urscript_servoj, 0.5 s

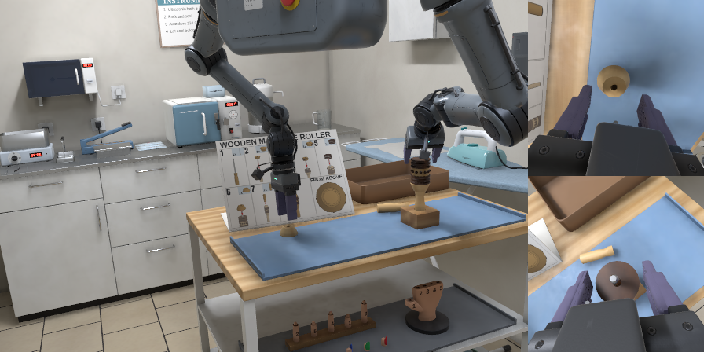R joints 25 19 -53 91 -24 -46 46, 528 31 212, 53 42 -74, 62 -78 0, 68. L joints 40 61 -100 108 -38 -31 98, 225 289 74, -3 -8 -100, -39 -92 9, 62. Torso joints 697. Base. Camera -745 -661 536, 66 71 -25, 72 -69 -6
servoj([0.4300, 0.3293, -0.9173, 1.5842, -0.4177, -0.8023, 0.7964]) # right
rq_move(71) # right
servoj([0.6904, 1.0706, -1.7483, 1.8853, -0.6633, -0.5463, 1.7053]) # left
rq_move(86) # left
set_torso([0.697])
set_base([0.000, 0.000, 0.0000])

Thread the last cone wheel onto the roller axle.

servoj([0.3322, 0.4801, -0.8867, 1.7922, -0.4508, -0.8105, 0.8361]) # right
servoj([0.6421, 1.0011, -1.7551, 1.7427, -0.5847, -0.5031, 1.6366]) # left
rq_move(97) # left
set_base([0.000, 0.000, -0.0001])
